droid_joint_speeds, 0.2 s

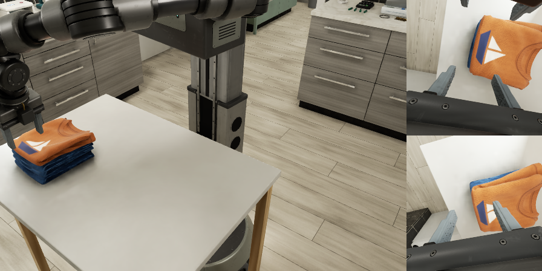R joints 99 19 -120 83 -62 15 58, 576 -181 161, -4 6 -100, -99 -13 4, 70. L joints 95 -6 -114 68 -57 16 87, 561 -64 163, -1 -21 -98, -99 -13 4, 70. Torso joints 852. Base. Camera 775 799 702, -58 -57 -58, -70 72 0

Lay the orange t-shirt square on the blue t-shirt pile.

[0.23, 0.33, 0.21, 0.82, -0.12, -0.25, 0.44, 0.28, 0.20, 0.16, 0.30, 0.74, -0.18, -0.33, 0.47, 0.27, 0.001, 0.000, 0.000, 0.00]
